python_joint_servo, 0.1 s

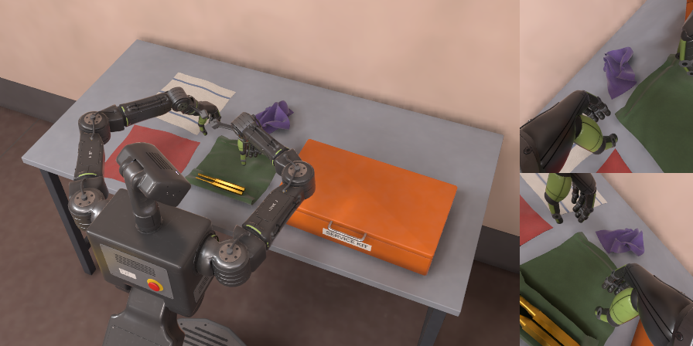R joints 94 14 -95 76 75 -71 55, 570 -1 78, -21 -2 -98, 96 17 -21, 36, tips 15 21 125, 21 72 126, 4 72 126, -12 73 121, -28 75 109. L joints 93 36 -98 71 83 -49 24, 655 183 75, -1 -5 -100, -95 30 0, 36, tips 14 -21 124, 21 -72 126, 4 -73 125, -12 -74 121, -27 -75 110. Torso joints 327. Base. Camera -691 -660 1562, 61 29 -74, 41 -91 -2
right.servo_j([1.642, 0.247, -1.658, 1.320, 1.313, -1.245, 0.965])
right.gripper.move(0.036)
right.move_thumb(0.015, 0.021, 0.125)
right.move_index(0.021, 0.072, 0.126)
right.move_middle(0.004, 0.072, 0.126)
right.move_ring(-0.012, 0.073, 0.121)
right.move_little(-0.028, 0.075, 0.109)
left.servo_j([1.621, 0.623, -1.712, 1.242, 1.447, -0.851, 0.411])
left.gripper.move(0.036)
left.move_thumb(0.014, -0.021, 0.124)
left.move_index(0.021, -0.072, 0.126)
left.move_middle(0.004, -0.073, 0.125)
left.move_ring(-0.012, -0.074, 0.121)
left.move_little(-0.027, -0.075, 0.110)
torso.move(0.327)
base.move(0.000, 0.000, 0.000)

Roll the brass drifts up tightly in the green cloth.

right.servo_j([1.621, 0.269, -1.656, 1.278, 1.263, -1.169, 0.912])
right.move_middle(0.004, 0.072, 0.125)
right.move_little(-0.028, 0.074, 0.109)
left.servo_j([1.613, 0.584, -1.723, 1.214, 1.439, -0.836, 0.428])
left.gripper.move(0.037)
left.move_thumb(0.015, -0.021, 0.124)
left.move_ring(-0.012, -0.073, 0.121)
torso.move(0.329)
